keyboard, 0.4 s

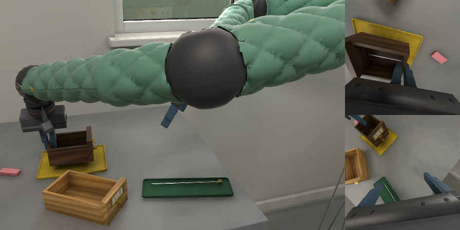R 9 352 812, -43 89 17, 38 0 92, 110. L -345 445 801, -5 96 26, -97 1 -24, 8. Camera 517, 0 40 92, 100 -1 0

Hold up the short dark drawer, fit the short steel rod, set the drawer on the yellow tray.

L> f21 w4 k1 j1 x7
